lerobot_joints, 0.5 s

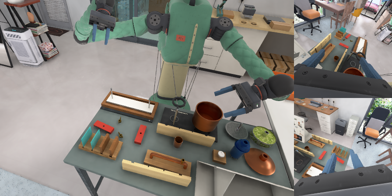R joints 37 74 0 131 -112 83 14, 644 -469 1210, 83 5 -55, 27 -91 32, 42. L joints 61 37 -41 99 -76 72 -32, 824 76 1068, 7 -86 -50, -99 -10 3, 110. Torso joints 566. Base. Camera 1319 -223 1525, -73 -2 -69, -8 99 6
{"right_j1.pos": 37.0, "right_j2.pos": 74.2, "right_j3.pos": 0.3, "right_j4.pos": 130.6, "right_j5.pos": -112.2, "right_j6.pos": 82.9, "right_j7.pos": 13.6, "right_grip.pos": 38, "left_j1.pos": 61.5, "left_j2.pos": 36.6, "left_j3.pos": -41.1, "left_j4.pos": 98.9, "left_j5.pos": -76.4, "left_j6.pos": 72.0, "left_j7.pos": -32.1, "left_grip.pos": 100, "t1.pos": 565.7, "forward.pos": 0.0, "left.pos": 0.0, "turn_left.pos": 0.0}

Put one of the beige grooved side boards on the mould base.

{"right_j1.pos": 47.9, "right_j2.pos": 62.8, "right_j3.pos": -16.3, "right_j4.pos": 122.8, "right_j5.pos": -110.2, "right_j6.pos": 84.0, "right_j7.pos": 3.5, "right_grip.pos": 38, "left_j1.pos": 61.5, "left_j2.pos": 36.6, "left_j3.pos": -41.0, "left_j4.pos": 99.1, "left_j5.pos": -76.4, "left_j6.pos": 71.9, "left_j7.pos": -32.1, "left_grip.pos": 100, "t1.pos": 565.9, "forward.pos": 0.1, "left.pos": 0.0, "turn_left.pos": 0.0}
